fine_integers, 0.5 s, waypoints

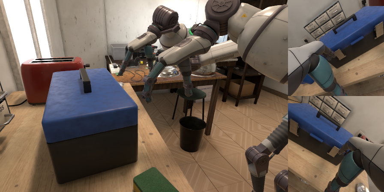R 879 -155 164, 9 2 -100, 99 12 9, 85, tips 21 -14 152, 21 130 153, 9 54 93. L 841 103 167, 8 1 -100, -99 -14 -8, 119, tips 21 14 152, 30 -130 153, 6 -130 155. Camera 1040 543 361, -25 -89 -39, -96 26 1
87851,-15524,16351,20475,23102,1087,8539,2147,-1366,15185,2127,12989,15258,857,5437,9280,84134,10292,16726,-23227,20240,-807,11900,2134,1369,15162,2972,-12988,15348,581,-12988,15466

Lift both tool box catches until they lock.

84990,-17089,25408,21069,23772,-618,8498,2092,-1411,15228,2129,12954,15254,859,5462,9193,80864,11047,25937,-24057,20947,677,11900,2139,1348,15223,2973,-12971,15344,586,-13002,15465
